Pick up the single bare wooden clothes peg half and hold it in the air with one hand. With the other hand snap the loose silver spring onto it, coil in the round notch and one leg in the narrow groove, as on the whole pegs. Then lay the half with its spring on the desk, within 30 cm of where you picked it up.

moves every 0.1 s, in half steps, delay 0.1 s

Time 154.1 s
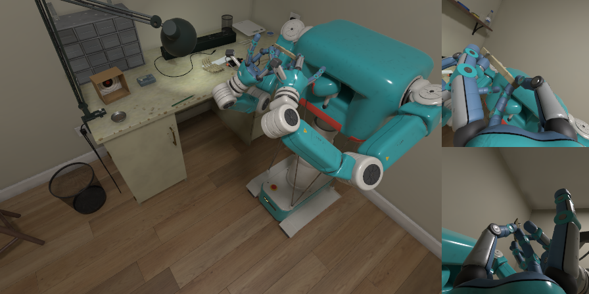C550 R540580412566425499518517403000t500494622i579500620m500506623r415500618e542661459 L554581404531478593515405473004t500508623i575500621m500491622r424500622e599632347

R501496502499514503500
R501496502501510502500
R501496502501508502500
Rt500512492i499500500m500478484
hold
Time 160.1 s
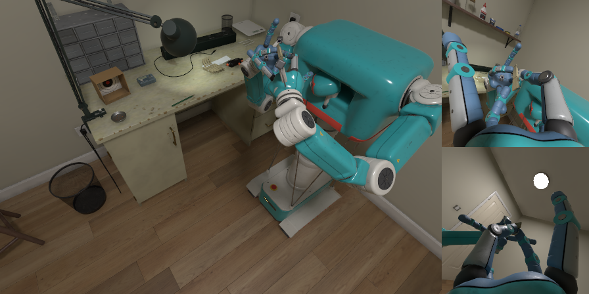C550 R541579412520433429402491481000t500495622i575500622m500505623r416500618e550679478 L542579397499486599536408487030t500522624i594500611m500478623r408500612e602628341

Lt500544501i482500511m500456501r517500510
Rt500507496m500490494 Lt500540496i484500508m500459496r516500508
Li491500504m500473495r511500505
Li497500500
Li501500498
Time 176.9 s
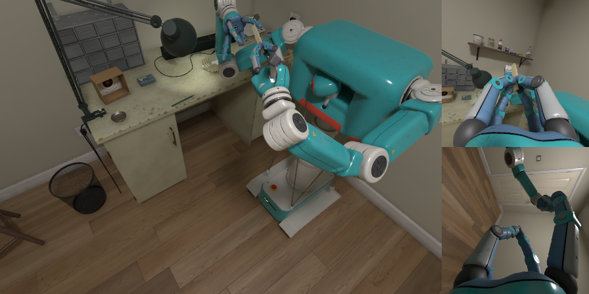C550 R518594451527527407428442462000t500499620i576500622m500506623r416500618e513651517 L526566387481471594542411481004t500509623i505500623m500492623r495500623e598620344

R481576592536516459500t500502500m500490494e545518628 L506518498513516419500t502481488m505525482r511501494
R478576591535518462500e555506633 L508518499513516419500t502481488m505525482r511501494
R473576589536520463500t500502499e561496625 L508518499515516418500t502481488m505525482r511501494
R472578587536522465500t500503498m500492496e566482616 L508516499516514417500t502481488m505525482r511501494
R470578586539524467500e567464612 L506518498516512417500t502481488m505525482r511501494
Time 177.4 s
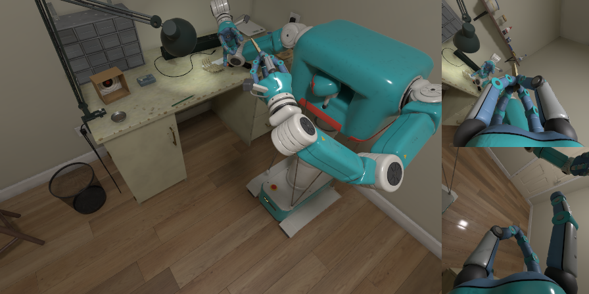C550 R512617476525547415407487465000t500499621i575500622m500502622r416500618e529652552 L528572386475477594465412469004t500509623i505500623m500492623r495500623e605621336

R467578583540528470500t500504498m500493496e560464589 L506516498517512419500t502481488m505525482r511501494
R463580580541530472500e554456576 L506516500519512418500t502480487i481500487m505528479r514501492
R460580577541532472500t500505497i501500499m500492495e544456561 L506518500520510420500t502478484i478500484m505530476r517501489
R459580575542534474500m500493496e535452549 L506518500522508420500t502480486i481500487m505528479r514501492
R457578569541536478500t500506496m500491494e525446540 L506518500523508419500t502478484i478500484m505530476r517501489
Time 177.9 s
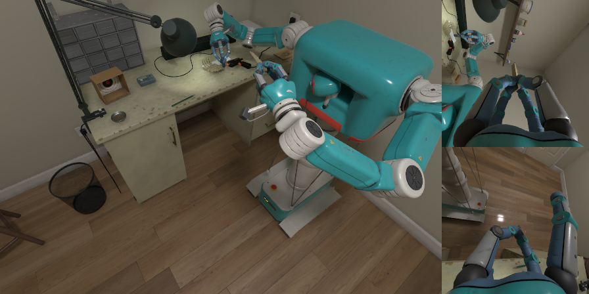C550 R503638497521567429403521491000t500499621i575500622m500502622r416500618e541643569 L528577385469482593415461464004t500509623i505500623m500492623r495500623e610618331

R456578565542536482500t500504497m500494496e514454527 L506518500523508419500t502477483i476500482m505532473r519501487
R453576558541538485500t500506497m500491495 L506518500523506419500t502477483m505532473r519501487
R453574551543540489500t500506496m500487491 L506516500525504418500t502477484m505532473r519501488
R453572545541542491500t500508495m500483488 L506516500528504419500t502477484m505532473r519501488
R451572540540542494500t500509494m500480486 L506518500528502419500t502477483m505532473r519501488
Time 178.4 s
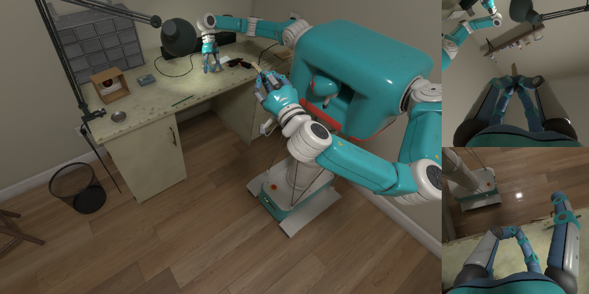C550 R490661514514587453413533536000t500499621i576500622m500504623r416500618e543632575 L530583385462488592413539469004t500509623i505500623m500492623r495500623e618613325

R450570531540542498500t500510493m500479484 L504518500528502419500t502477483m505532473r519501488
R450566525541542502500t500511492m500477483 L504516500529500423500t502477483m505532473r519501488
R453560517538540505500 L504516500526500433500t502477483m505532473r519501488
R457552511532534507500 L505512502522500443500t502479485i479500485m506529476r515501491
R466540506525528506500 L504508500516500458500t502482489i483500489m505525482r511501494
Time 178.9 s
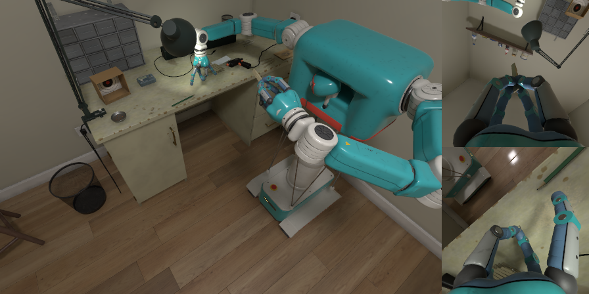C550 R475682524503599489439511579000t500499620i576500622m500506624r416500618e533628569 L531589384456495590469594490004t500509623i505500623m500492623r495500623e624604322

R475528503519522506500t500509494m500479485 L504502500512500474500t502482489m505525482r511501494
R489514500t500504498i499500501m500485491 L503500501506498487500t502482489m505525482r511501494
R498504501503502501500t500503499m500488493 Lt502481488m505525482r511501494
Lt502481488m505525482r511501494
Lt502481488m505525482r511501494
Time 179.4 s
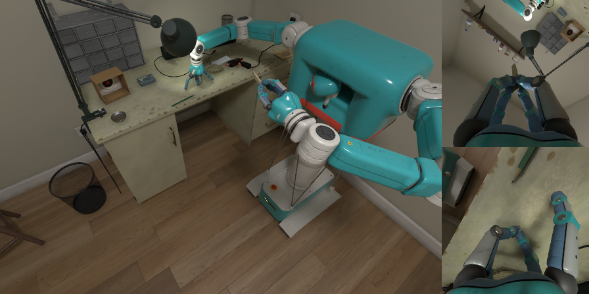C550 R470688525500600500450500586000t500499621i575500622m500503623r416500618e530630565 L531591384454496589486599497004t500509624i505500623m500492623r495500623e625603321

Rt500504498m500492496 Lt502481488m505525482r511501494
R500500500 Lt502481488m505525482r511501494
R500506500498500501500 Lt502481488m505525482r511501494
R500508500t500505497m500492495 Lt502481488m505525482r511501494
R502506499 Lt502481488m505525482r511501494
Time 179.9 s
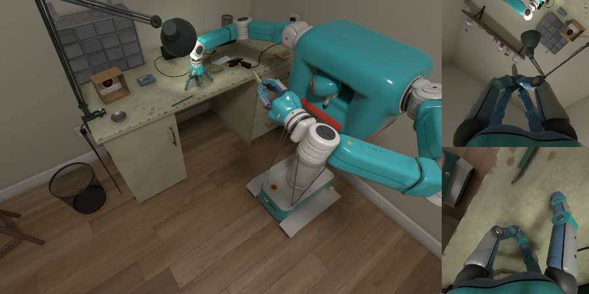C550 R470689524500600500450500586000t500499621i575500622m500502623r416500618e530631565 L531591384454496589486599497004t500509624i505500623m500492623r495500623e625603321

R502504499 Lt502481488m505525482r511501494
R500504500 Lt502481488m505525482r511501494
R501504502 Lt502481488m505525482r511501494
Lt502481488m505525482r511501494
R503498501t500506496i501500499m500491495 Lt502481488m505525482r511501494
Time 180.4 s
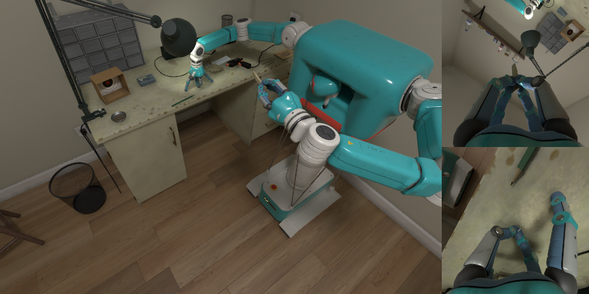C550 R470691524500600500449500586000t500499621i575500622m500502622r416500618e530632565 L531591384454496589486599497004t500509624i505500623m500492623r495500623e625603321

Rt500507496 Lt502481488m505525482r511501494
Lt502481488m505525482r511501494
R500498500m500490494 Lt502481488m505525482r511501494
Rt500505497m500487492 Lt502481488m505525482r511501494
Lt502481487m505525481r511501494
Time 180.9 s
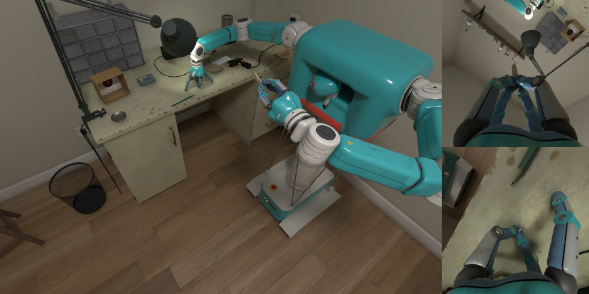C550 R470690524500600500449500586000t500499621i575500622m500504623r416500618e530632565 L531591384454496589486599497004t500509624i505500623m500492623r495500623e625603321

Rt500502499i507500497m500492495r496500497 Lt502481487m505525481r511501494
R503498501t500499500i508500496m500500499 Lt502481487m505525481r511501494
Rt500498501m500504501r496500497 Lt502481488m505525482r511501494
R501498502t500496501m500505501 Lt502481488m505525481r511501494
Rt500496500m500506501 Lt502481488m505525481r511501494
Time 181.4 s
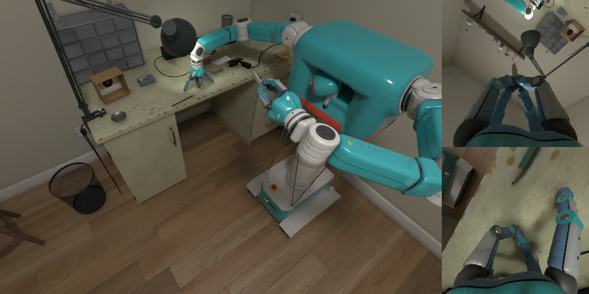C550 R470691524500600500449500586000t500497622i583500618m500504622r414500617e530632565 L531591384454496589486599497004t500509623i505500623m500492623r495500623e625603321

Rt500494500i502500499m500508501r496500497 Lt502481487m505525481r511501494
Rt500485501i507500495m500517501r493500495 Lt502481487m505525481r511501494
Rt500487501i509500494m500519500r494500496 Lt502481488m505525482r511501495
Rt500489501i509500494m500518500 Lt502481488m505525482r510501495
Rt500493501i506500495m500509500r496500497 Lt502481488m505525482r511501494
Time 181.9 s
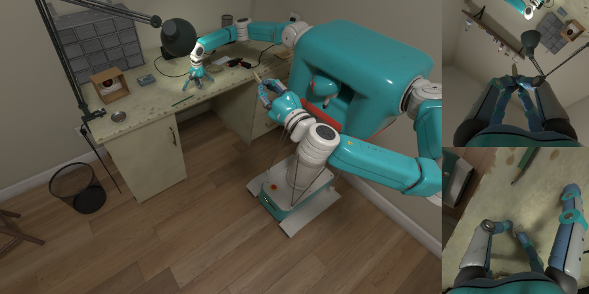C550 R470691524500600500449500586021t500484622i590500614m500519622r410500614e530632565 L531591384454496589486599497004t500509623i505500623m500492623r495500623e625603321

Rt500495501i504500496m500500501r495500496 Lt502481488m505525482r511501494
Rt500495501i502500498m500496501r495500496 Lt502481488m505525482r511501494
Ri502500498 Lt502481487m505525481r510501494
Rt500502499i504500497m500496498 Lt502481487m505525481r510501494
Rt500511496i502500499m500488494r501500501 Lt502481487m505525481r510501494
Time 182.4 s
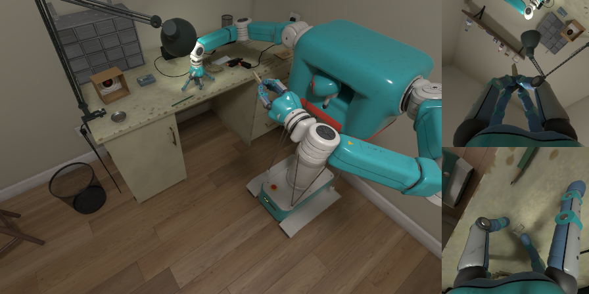C550 R470690524500600500449500586030t500478623i593500612m500522623r405500610e530632565 L531591384454496589486599497004t500509623i505500623m500492623r495500623e625603321

Rt500517493i499500501m500481490r504500503 Lt502481488m505525482r511501495
Rt500515493i494500504m500482490r506500505 Lt502481488m505525482r511501495
Rt500493503i496500503m500507504r503500502 Lt502481488m505525482r511501495
Ri504500496r496500496 Lt502481488m505525482r510501494
Rm500514508 Lt502481488m505525482r510501494
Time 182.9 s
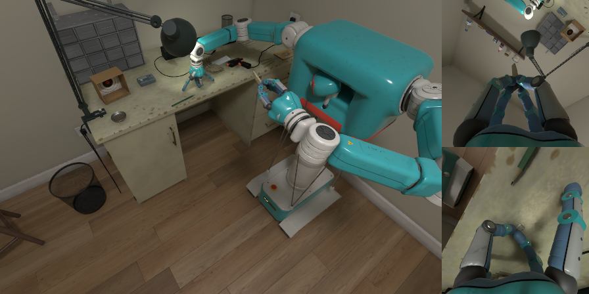C550 R470691524500600500449500586007t500489619i589500614m500509618r409500613e530632565 L531591384454496589486599497004t500509624i505500623m500492623r495500623e625603321

R501494502i506500495 Lt502481488m505525482r510501494
R503488501 Lt502481487m505525481r510501494
R502478499 Lt502481487m505525481r510501494
R501466502500502500500 Lt502481488m505525482r510501495
R501464502 Lt502481488m505525482r510501495
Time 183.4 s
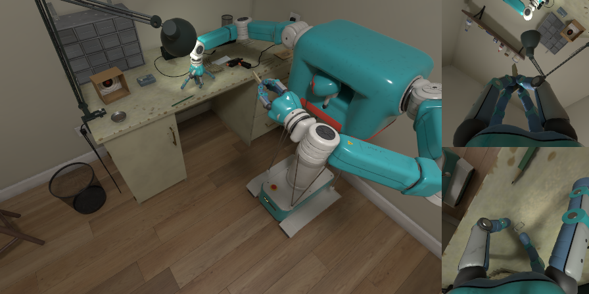C550 R470686524500600500450500587026t500480623i596500608m500519623r404500608e530629566 L531591384454496589486599497004t500509623i505500623m500492623r495500623e625603321

R501478502 Lt502481488m505525482r510501495
Lt502481488m505525482r511501495
Lt502481488m505525482r511502495
Lt502481487m505525481r510502494
Lt502481487m505525481r510502494
Lt502481487m505525481r510502494
Rt500499501m500501501 Lt502481488m505525482r510502495
Rt500490504m500511504 Lt502481488m505525482r510502495
Rt500472505m500529505 Lt502481488m505525482r510502495
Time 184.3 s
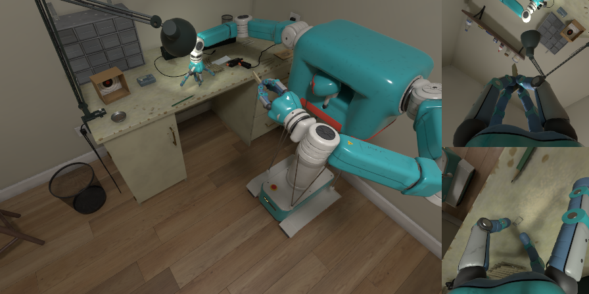C550 R470684525500600500450500587027t500480623i596500608m500520624r404500608e530628566 L531591384454496589486599497004t500509623i505500623m500492623r495500623e625603321

Rt500461503m500543502 Lt502481488m505525482r510502495
Rt500459498m500543497 Lt502481488m505525482r510502495
Rt500473495m500531494 Lt502481488m505525482r510502495
Rt500483495m500516495 Lt502481487m505525481r510502494
Rt500492497 Lt502481487m505525481r510502494
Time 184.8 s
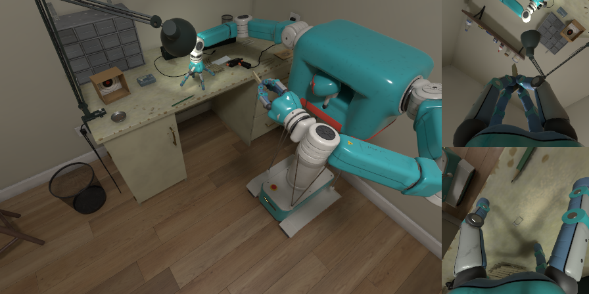C550 R470684525500600500450500587118t500434626i596500608m500566626r404500608e530628566 L531591384454496589486599497004t500509624i505500623m500492623r495500623e625603321

Lt502481488m505525482r510502495
Rt500502500m500498500 Lt502481488m505525482r510502495
Rt500513500m500489500 Lt502481488m505525482r510502495
R503498501m500488500 Lt502481488m505525482r510502495
R503500501502498499500t500511500m500489500 Lt502481488m505525482r510502495
